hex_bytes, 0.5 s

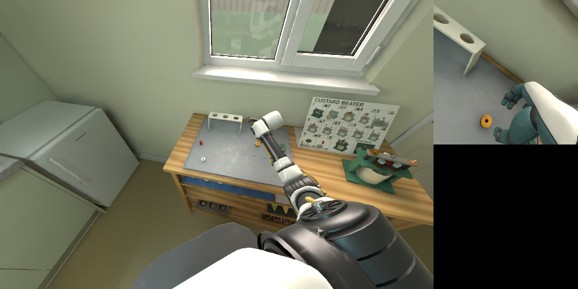R 260 598 603, 0 100 0, 28 0 96, 42, tips 15 18 124, 23 75 125, 6 76 125, -10 40 66, -22 40 59. Base. Head -25 48. Camera 1542, 0 74 67, 100 0 0

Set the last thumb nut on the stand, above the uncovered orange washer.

8367D697C8057FA7B48EB800800800800800800800800800800800800800800800800800800800800
